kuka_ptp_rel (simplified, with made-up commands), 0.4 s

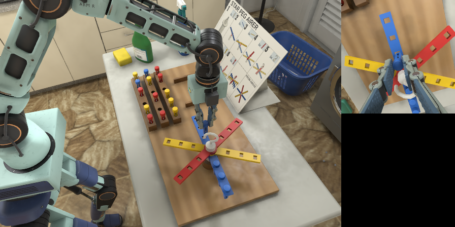R joints -19 37 -28 89 19 60 73, 571 -4 183, 0 1 -100, 100 5 0, 19. Torso joints 398. Base. Camera 419 -509 843, 6 65 -76, 98 -18 -8

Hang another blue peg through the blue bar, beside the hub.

PTP_REL {A1 0.26, A2 0.21, A3 0.60, A4 1.40, A5 0.03, A6 -1.69, A7 -1.70}
GRIP(0.2)
